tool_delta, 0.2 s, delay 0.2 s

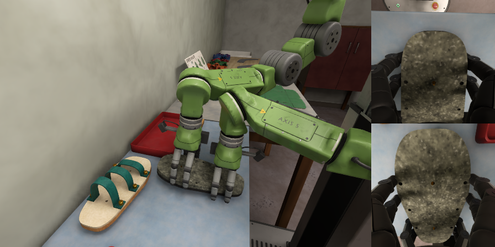R 9 395 467, -6 100 2, 28 0 96, 111, tips 19 -63 148, 18 63 147, -18 65 147, -18 -65 147. L 119 429 436, -3 100 1, -28 0 -96, 78, tips 19 49 147, 18 -45 146, -18 -49 147, -18 52 147. Base. Camera 1224, 1 47 89, 100 -2 0

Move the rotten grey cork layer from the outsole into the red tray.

R500501500500499500485t500527502i500458500m500458501r500545500 L500501502500500500484t500494500i500508500m500509500r500491501 B500500500
